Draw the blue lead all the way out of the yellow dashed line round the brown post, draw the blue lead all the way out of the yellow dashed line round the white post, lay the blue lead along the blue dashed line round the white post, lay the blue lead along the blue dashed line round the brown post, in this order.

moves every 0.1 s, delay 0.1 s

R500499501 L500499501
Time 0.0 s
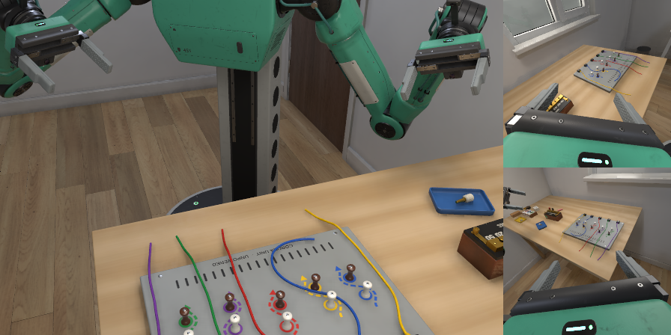C532 R427575440572548450445496417110e346606528 L582583441459537417422533554110e594641535

L495501493502498500500
L487504480506496501500
L478506468509494501500
L471508461511492501500
L466509460512491501500
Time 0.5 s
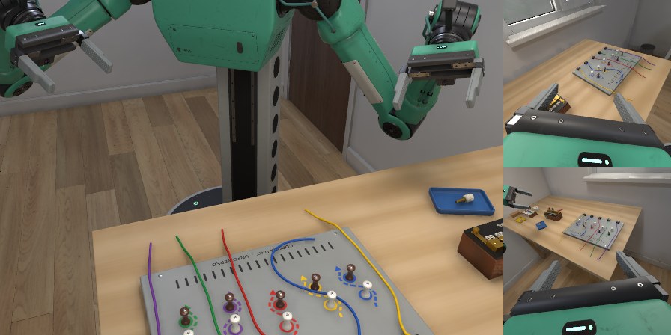C532 R427575440572548450445496417110e346606528 L575585431463545419418526551110e599638529

L464508461513490501500
L461508463513490501500e518471445
L459508465513491501500e512469441
L457508468513491501500e505469439
L456507471513491501500e495470438
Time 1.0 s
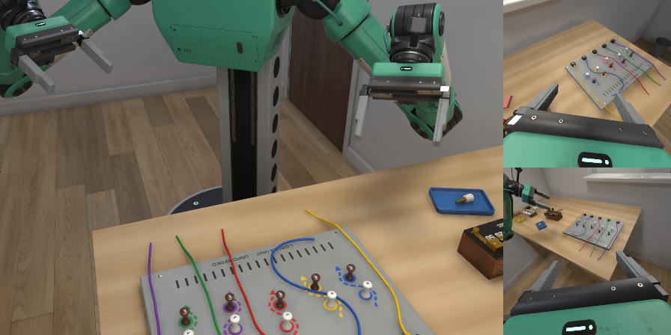C532 R427575440572548450445496417110e346606528 L555590410476563427410513541110e609624503

L454507473512491501500e482477438
L451506475512492502500e476477440
L450506478512492502500e477473444
L451505480511492501500e476470448
L457504484510493501500e476473457
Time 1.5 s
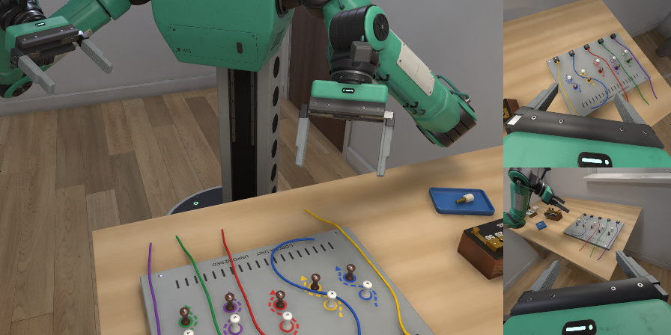C532 R427575440572548450445496417110e346605528 L529594396485578440404504528110e601610472

L465502489508495501500e480477468
R500499502 L477501495505497501500e487484480
L489500499
hold
hold
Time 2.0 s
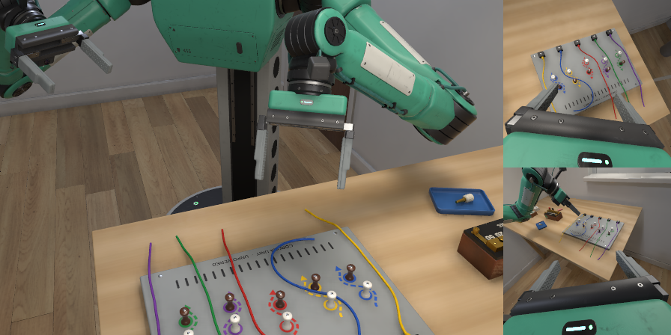C532 R427575440572548450445496417110e346606528 L516596391489584447402500522110e592600458

hold
hold
L500498501
hold
L500498502
L500498502
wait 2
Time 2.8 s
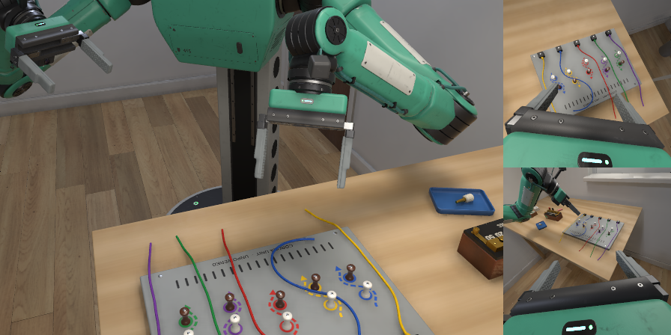C532 R427575440572548450445496417110e346606528 L517596392488584447402500522110e592599458

L496511503500500500460
L492524505500500500460
L489535507500500500460
L488540508500500500460
L488543508500500500462
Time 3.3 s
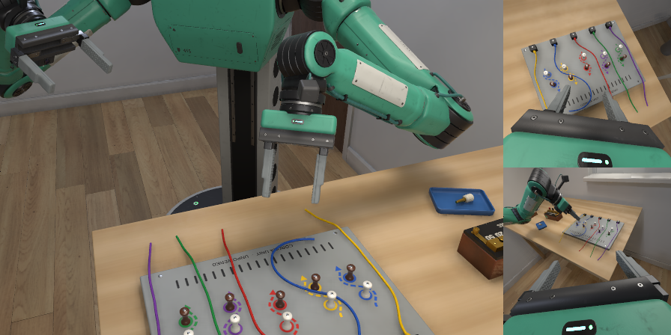C532 R427575440572548450445496417110e346606528 L513607393488584447402500522054e593603460

L488543508500501500500
L490541507
L493537505
L496529503
L498520502
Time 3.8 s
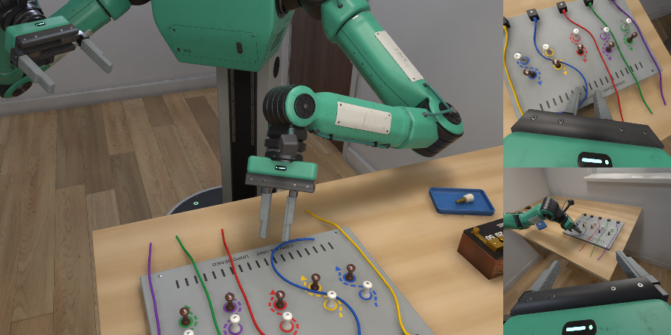C532 R427575440572548450445496417110e346606528 L508629396488584447403500522026e592612466

L499510502
hold
L500499501
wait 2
L500501501
L500504501
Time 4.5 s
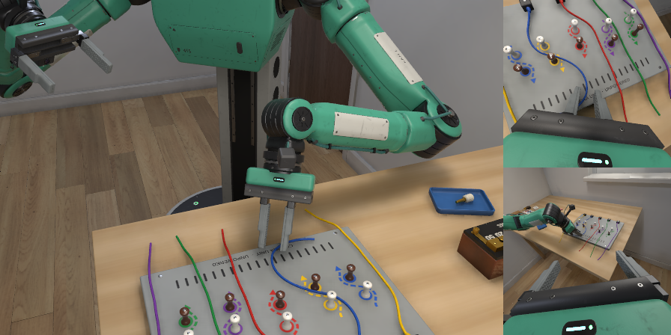C532 R427575440572548450445496417110e346606528 L508633396488584447403500523026e593614468

L500505501
L500505501
L500505501
L500505501
L500499501
